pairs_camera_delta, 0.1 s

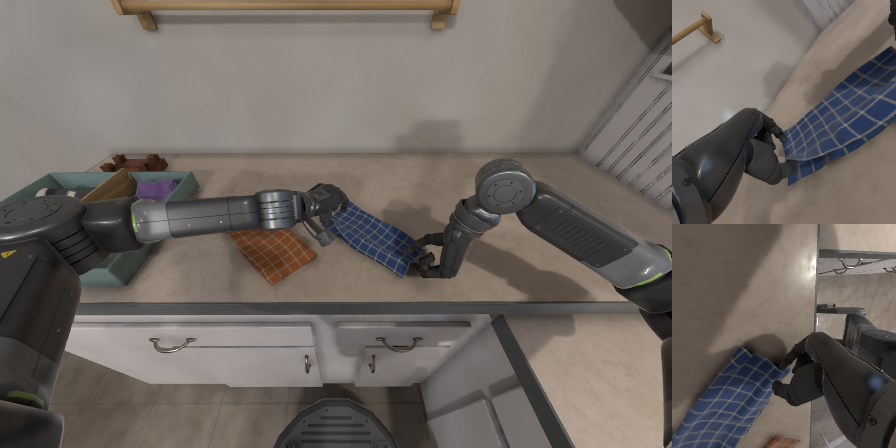R 171 75 496, -64 21 74, 35 93 5, 10, tips 15 29 124, 15 65 125, 7 44 74, -10 40 66, -21 39 59. L 3 -23 602, 18 38 91, -64 75 -18, 18, tips 15 -24 124, 15 -70 125, 6 -44 74, -10 -40 66, -22 -39 59. Base. Head 0 42. Camera 435, 0 -72 -69

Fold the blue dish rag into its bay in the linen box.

R: position x=+8 y=+12 z=-18 rotation rx=+0.0 ry=+0.7 rz=-0.7 grip=+2 thumb thumb_x=+0 thumb_y=-2 thumb_z=+0 index index_x=+0 index_y=+2 index_z=+0 middle middle_x=+0 middle_y=+0 middle_z=+0 ring ring_x=+0 ring_y=+0 ring_z=+0 little little_x=+0 little_y=-1 little_z=+1 | L: position x=-8 y=-3 z=-12 rotation rx=-3.5 ry=-1.4 rz=+1.5 grip=+2 thumb thumb_x=+0 thumb_y=+1 thumb_z=+0 index index_x=+0 index_y=-1 index_z=+0 middle middle_x=+0 middle_y=+0 middle_z=-1 ring ring_x=+0 ring_y=-1 ring_z=+0 little little_x=+0 little_y=+0 little_z=+0 | base forward=+0 left=+0 turn_left=+0.0
